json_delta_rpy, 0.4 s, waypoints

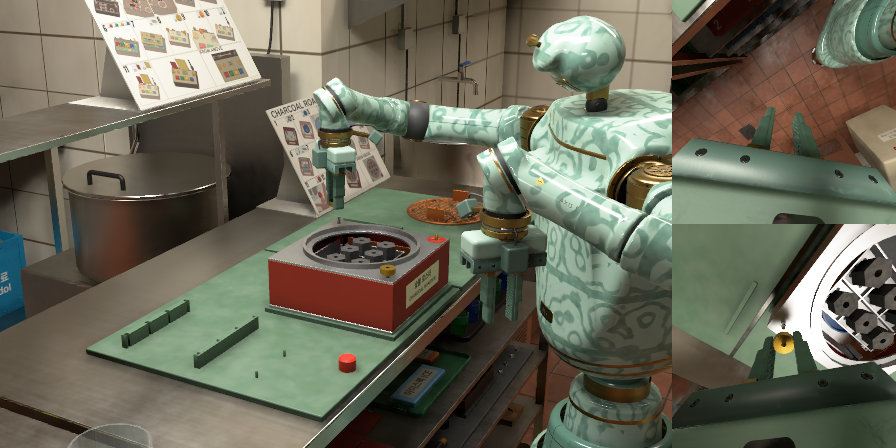R 514 -281 1020, 1 -1 -100, -23 97 -1, 25. L 367 343 1038, 0 0 -100, -99 -13 0, 25. Base. Camera 761 1456 1567, -13 -94 -32, -99 14 -1

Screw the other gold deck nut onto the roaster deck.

{"right": {"position": {"x": -5.0, "y": -1.0, "z": -8.2}, "rotation": {"roll": 0.1, "pitch": 0.5, "yaw": -0.1}, "grip": 0.18}, "left": {"position": {"x": 0.4, "y": 0.2, "z": -0.3}, "rotation": {"roll": 0.1, "pitch": -0.1, "yaw": 0.0}}}
